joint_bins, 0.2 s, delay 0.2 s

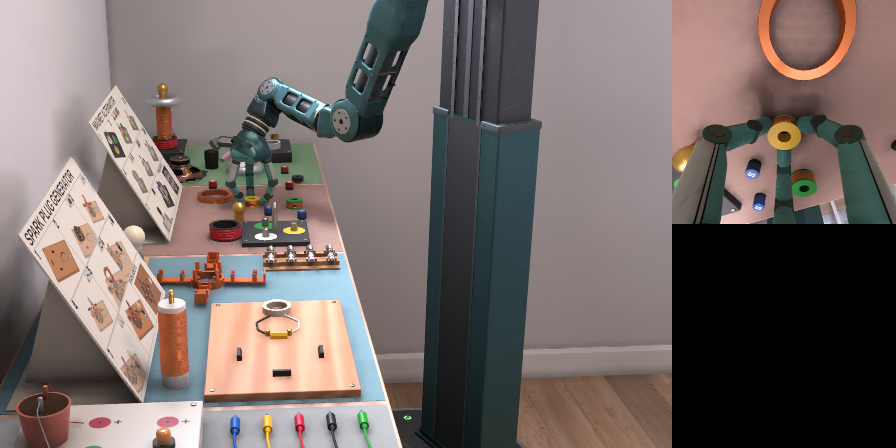R joints 75 18 82 40 -95 100, 251 -375 820, 0 0 -100, -98 -18 0, 36, tips 0 -26 153, 23 13 153, -22 13 153. Torso joints 720. Base. Camera 1118 1596 1470, -46 -83 -31, -88 48 1

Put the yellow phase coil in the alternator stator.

128 128 128 128 128 128 32 128 130 128 126 127 128 130 127 127 128 128 128 128
